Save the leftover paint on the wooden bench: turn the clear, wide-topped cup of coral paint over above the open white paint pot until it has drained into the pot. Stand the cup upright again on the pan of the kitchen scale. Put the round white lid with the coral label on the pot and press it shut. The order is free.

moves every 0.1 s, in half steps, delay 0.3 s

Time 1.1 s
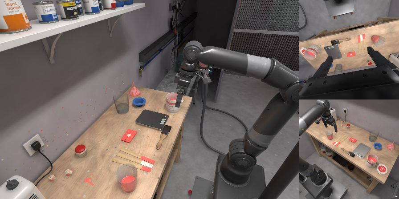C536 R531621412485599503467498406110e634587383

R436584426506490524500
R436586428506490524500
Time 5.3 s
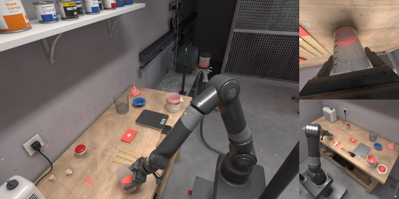C536 R467705366433574507489500401095e573595398

R508428516500502500500
R518416542498504500500
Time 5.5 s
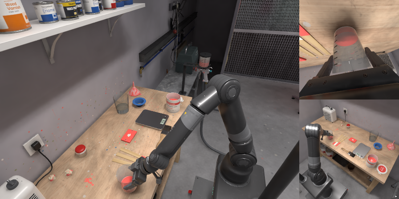C536 R467703366434574507489500401095e574594397

R534418570494508500500
R546436596492510500500
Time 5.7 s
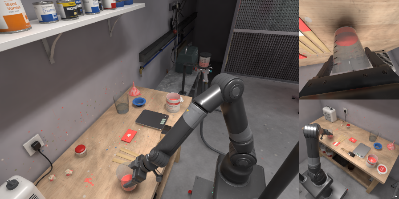C536 R467699366434574507489500401095e576593397

R552456606492512500500
R549470607494512500500
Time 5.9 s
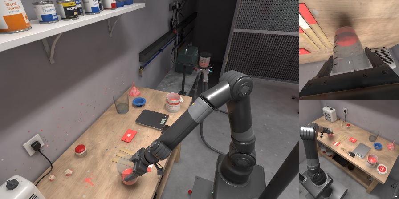C536 R469690371434575507488499401095e584591397

R547478598494512500500
R544480589494510500500
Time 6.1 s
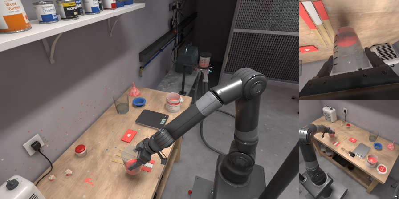C536 R474684381434575507484495401095e595588395

R547478594494510499500
R552474606492512500500
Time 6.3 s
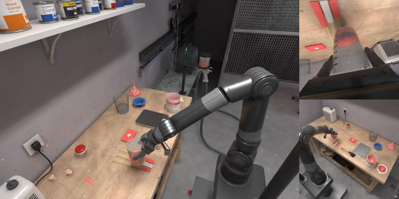C536 R479681392434575509480493402095e603586392

R557472617490514500500
R559474620490514500500
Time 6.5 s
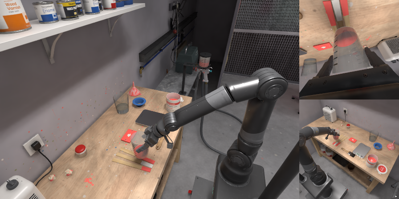C536 R485679404434575510475491404095e611586387

R558476622492512500500
R558478622492512500500
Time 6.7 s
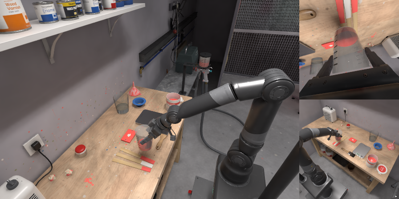C536 R489677412435575510472488405095e613586386

R560482624492514500500
R560484624492514500500
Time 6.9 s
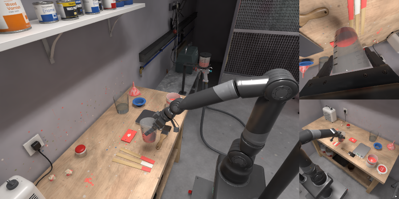C536 R495674424435576510467485407095e617586386

R558486624492514500500
R558486624492514500500
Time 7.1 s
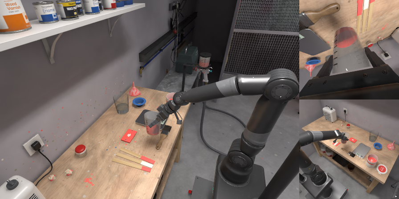C536 R503672440436576511462481409095e620586387

R560490624492514500500
R560490624492514500500
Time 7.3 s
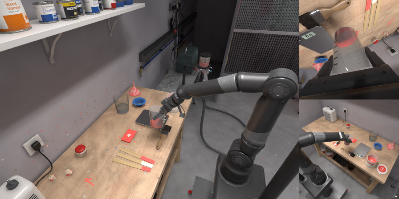C536 R507671449436576511459479411095e620586387

R558494622492514500500
R558494622492514500500
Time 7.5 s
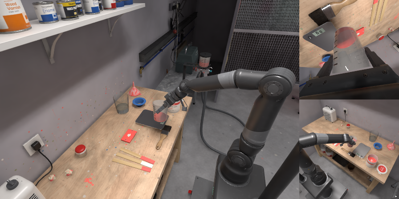C536 R513669462437577512455476414095e618586389

R556496615492514500500
R548498603494512500500
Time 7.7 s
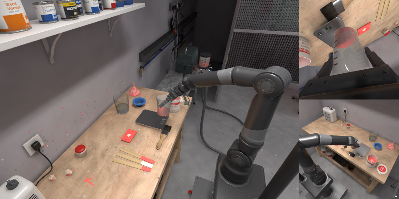C536 R519669474437577512451474417095e616586393

R538498580496510501500
R527498556496508501500
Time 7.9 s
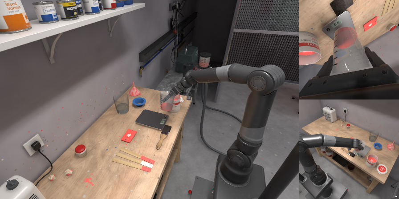C536 R527668489438578513446470421095e610586400

R516498533
hold
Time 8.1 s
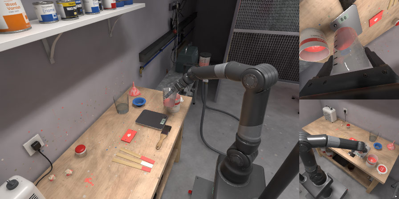C536 R530668496438578514444469423095e609586402

hold
hold
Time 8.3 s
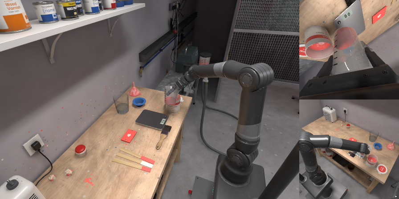C536 R533668501438578514442468425095e607587406

hold
hold
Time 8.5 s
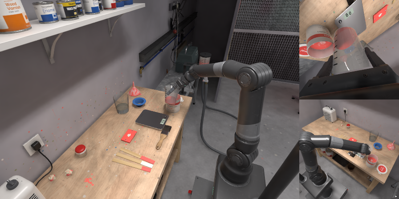C536 R533668502439578514442468425095e606587407

hold
R498508501489504503500
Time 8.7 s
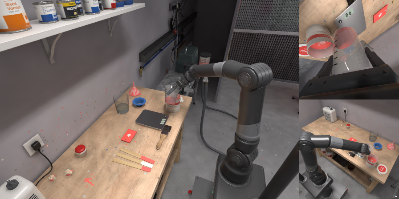C536 R533668502439578514442468425095e606587407

R495516503478506507500
R493520504462510513500
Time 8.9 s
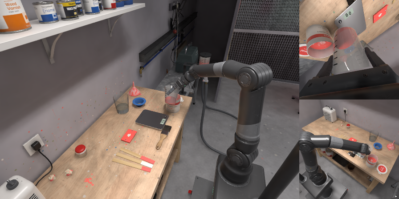C536 R533668502439578514442468425095e606587407

R491514502452514517500
R490508506448516520500
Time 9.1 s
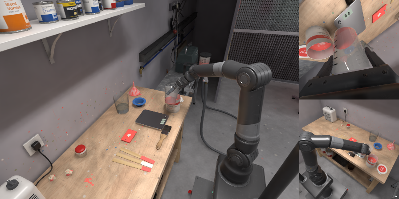C536 R533669502438577512441463428095e606587407

R490500508447514522500
R492494515449514522500
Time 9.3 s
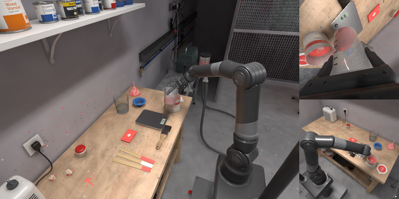C536 R532671503434575503441451436095e603588412

R494490515453514523500
R496488516457512522500
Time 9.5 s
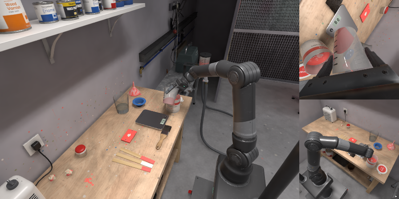C536 R531672503429570494441436450095e600590417

R498490516462512521500
R500488516464510520500
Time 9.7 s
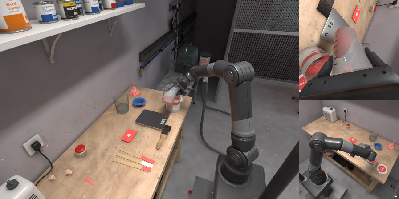C536 R530671505423562486445424465095e598592423

R502488517466510520500
R503486519466512522500
